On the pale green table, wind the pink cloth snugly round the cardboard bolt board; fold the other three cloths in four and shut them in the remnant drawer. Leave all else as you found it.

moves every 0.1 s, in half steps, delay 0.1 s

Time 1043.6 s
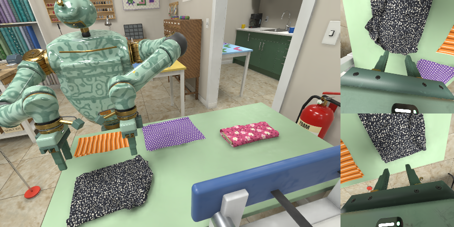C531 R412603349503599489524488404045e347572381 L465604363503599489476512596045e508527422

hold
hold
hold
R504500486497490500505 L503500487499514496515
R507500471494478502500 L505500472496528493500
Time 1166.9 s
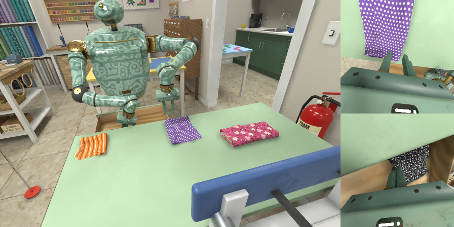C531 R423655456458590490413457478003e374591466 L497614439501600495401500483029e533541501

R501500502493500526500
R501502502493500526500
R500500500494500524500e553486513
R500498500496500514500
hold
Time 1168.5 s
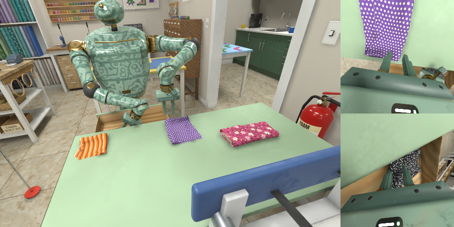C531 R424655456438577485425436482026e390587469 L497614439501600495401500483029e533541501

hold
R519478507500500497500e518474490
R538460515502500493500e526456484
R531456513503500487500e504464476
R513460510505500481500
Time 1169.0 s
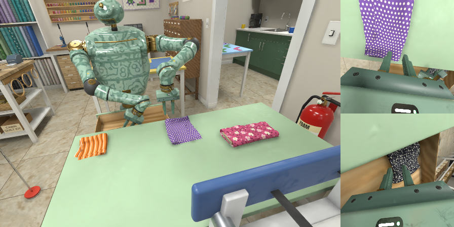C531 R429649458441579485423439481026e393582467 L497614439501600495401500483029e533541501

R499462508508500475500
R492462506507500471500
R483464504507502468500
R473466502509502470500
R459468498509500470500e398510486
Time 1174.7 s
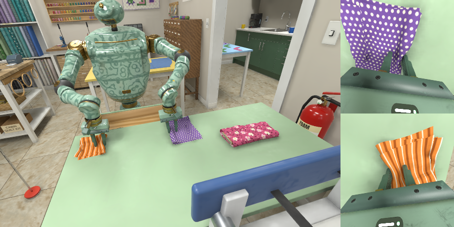C531 R412634406494600499403494476030e361578455 L500635427506600502402506481027e519555491

R497502500501500502497 L500502500500500500497
hold
hold
hold
hold
R494502499498500501490 L503502500502500499491
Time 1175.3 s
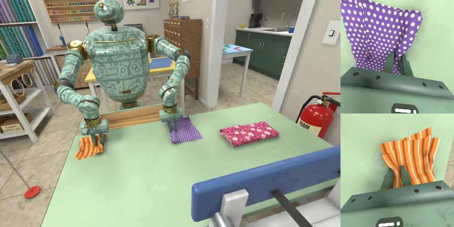C531 R411634406493600499403493476020e361577455 L501635427506600502402507481018e519555491

R492502499498500501490 L507502502500500497491
R492502499500500503495 L508502504500500497494
R492502499500500503495 L508502504500500497494
L504506502502500499495
L501504502500500500495
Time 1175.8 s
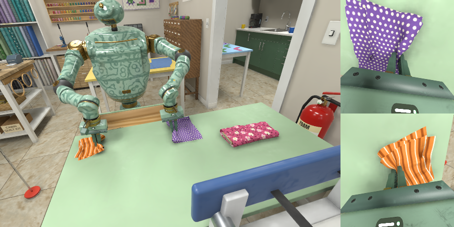C531 R410633406492600498403492476004e360577455 L503634428509600502402509481007e520554491

hold
hold
hold
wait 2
R494492499 L500494503501500502500
R492480499 L501482504
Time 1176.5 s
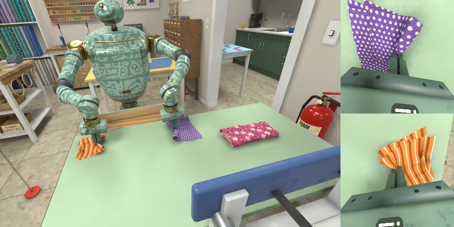C531 R410633406492600498403492476004e360577455 L503634428509600502402509481003e520554491

R494470499500502497500 L504472505500500503500
R493466501 L507466505
R490462500500500497500 L508462506500500503500
R488460502 L509458508500500503500e517470512
R488456505503500497500 L517454512500498503500
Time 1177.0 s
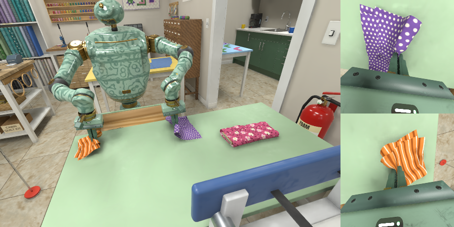C531 R407625405494600498403494476004e356575454 L505626429506600502402507481002e523550493

R485452507502500496500 L518450516500498503500
R485452510 L514450517498498504500
R487454513500500497500 L508448516
R494456521502500496500 L502450522500498503500
R496458527 L495452525501498504500
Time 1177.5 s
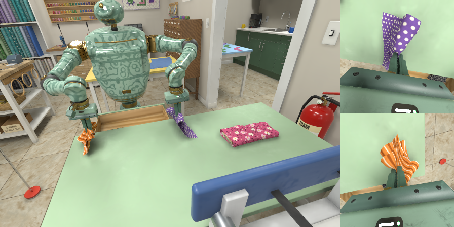C531 R404612408497600498403497476004e349569453 L508612433504600500402504479002e530542499

R498460535502500499500 L491452530501498504500
R502462543502500496500 L488452536500496503500
R502464550 L485452541500496503500
R504468549502500499500 L485456541500498503500
R504482533502500499500 L489474527
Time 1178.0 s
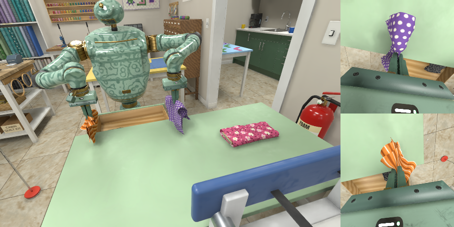C531 R404602419499600499403499476004e341563452 L505599442501600500403501477002e536534506

hold
hold
hold
hold
hold
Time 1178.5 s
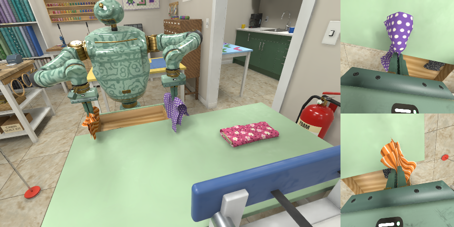C531 R404600422500600500403500476004e340561452 L504597444500600500403500476002e538532508

L500498500
hold
hold
hold
hold
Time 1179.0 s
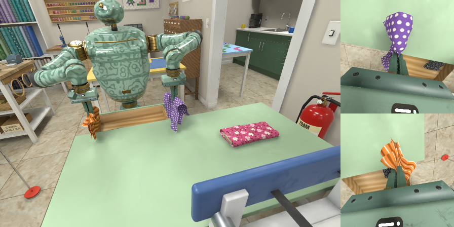C531 R404600422500600500403500476004e340561452 L505597444500600500403500476002e538532508

hold
hold
hold
hold
hold
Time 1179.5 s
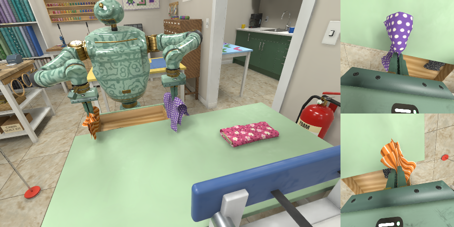C531 R404600422500600500403500476004e340561452 L504597444500600500403500476002e538532508

hold
hold
hold
hold
hold
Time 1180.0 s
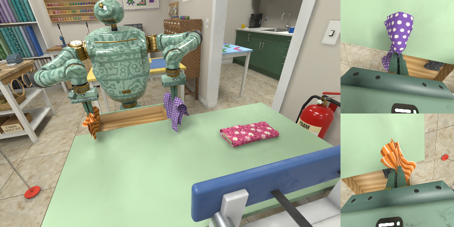C531 R404600422500600500403500476004e340561452 L504597444500600500403500476002e538532508

hold
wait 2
L479498531
L460498559
L454498567
L454500564
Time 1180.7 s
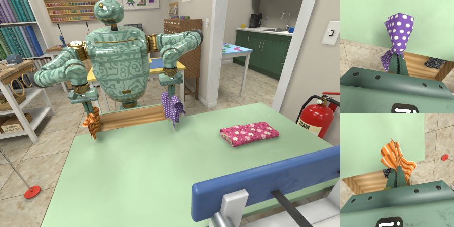C531 R404601422500600500403500476004e340561452 L500597450500600500403500477002e539531511

L456500563
L457500561
L457502561
L456504563502498499500
L457510564
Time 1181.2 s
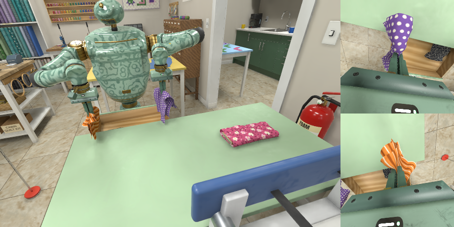C531 R404600422500600500403500476004e340561452 L488597467500600499403500477002e542529515

L459514563502500499500
L461518556503500497500
L466520546
L471524531500500497500
L478530518502500496500
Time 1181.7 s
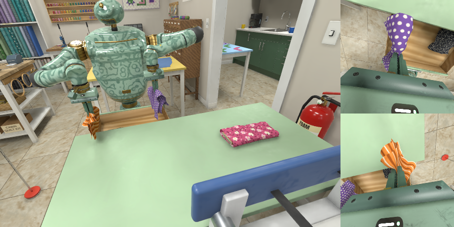C531 R404600422500600500403500476004e340561452 L477601483503600501403503476002e539528512

L485542510503500495500
L488550505502500493500
L490554503501500494500
L488556502501502494500
L490552500501502492500
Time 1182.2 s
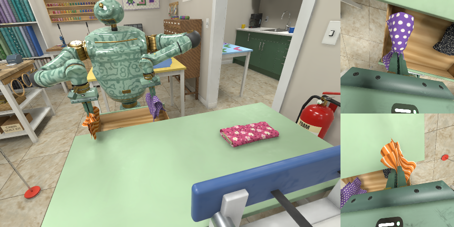C531 R404600422500600500403500476004e340561452 L473613486508600502403509476002e534534503

L490546500501500489500
R498498501 L489544499503500487500
L489542496504500489500
L487540497502500490500
L482538497501500489500
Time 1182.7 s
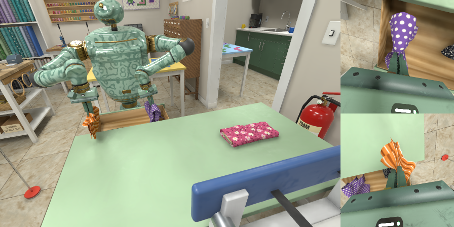C531 R404600422500600500403500476004e340561452 L470627485518598505405519477002e524541494

L475536495503500487500
L471532493503500487500
L471532493503500487500
L471532493501500489500
L470532491502500490500
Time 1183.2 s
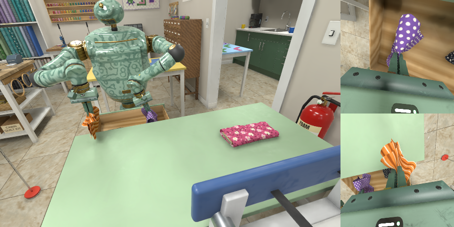C531 R404600422500600500403500476004e340561452 L463637484530595508408531477002e509547484

L470532491502500490500
L470532491501500489500
L470530491501500489500
L471530493502500490500
L474530493502500490500
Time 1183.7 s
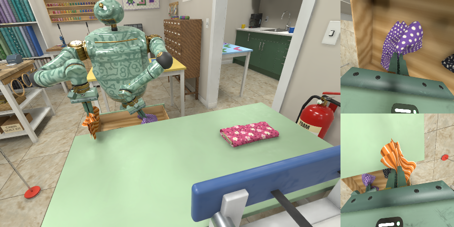C531 R404600422500600500403500476004e340561452 L455647481540591510412541478002e492555480

L477528491502500490500
L476528494501500492500
L479528494501500492500e464538507
L482524494502500493500e475544510
L489514496e486530509
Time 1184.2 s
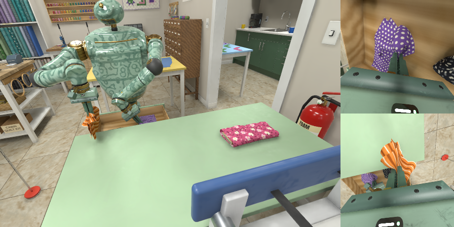C531 R404600422500600500403500476004e340561452 L448655479548587512416550479002e479564480

Re503508500 L497504500499502498500e497510503
hold
hold
hold
hold
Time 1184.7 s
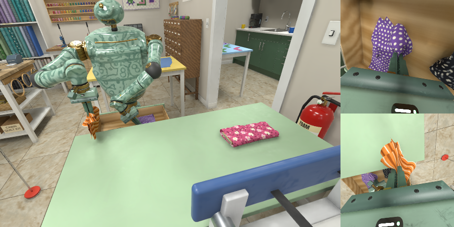C531 R404600422500600500403500476004e340562452 L447657478550586512417552480002e478567481

hold
hold
L501500502
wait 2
L500500500
L499502498502500493500
L499506498505498481500e459526510
L497506500505500478500
hold
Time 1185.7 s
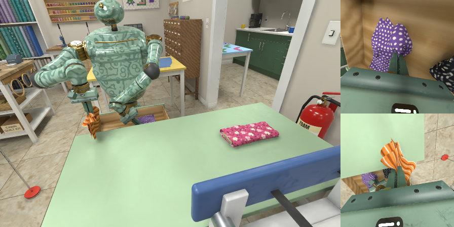C531 R404600422500600500403500476004e340562452 L447658478556582514421558480002e474570482

hold
L500500500500500500500
L500500500
hold
hold
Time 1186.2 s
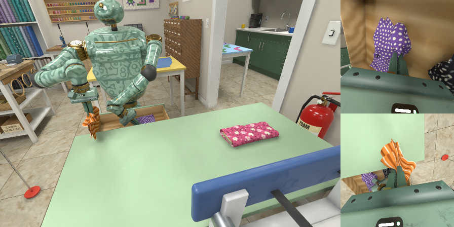C531 R404600422500600500403500476004e340562452 L446658478560579515424562481002e470571483

hold
L500498500500500500525e507508502
L500494500e511512504
L497496503e510510502
L498504501e508512504
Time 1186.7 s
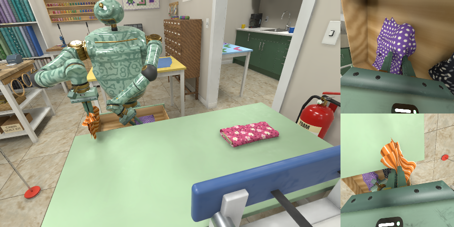C531 R404600422500600500403500476004e340562452 L446656478560579515424562481027e471572483

hold
L500502503
hold
hold
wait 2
L480482498499500506500
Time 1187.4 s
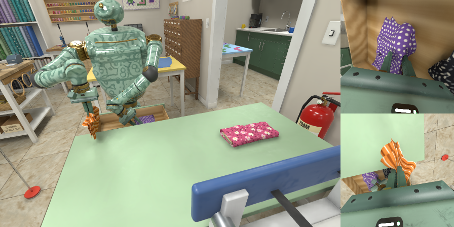C531 R404600422500600500403500476004e340562452 L446656478560579515424562481027e472573483

L464460494499500508500
L468454493497500513500
L482458497496500517500
L496464498494500521500
L504466499495500525500
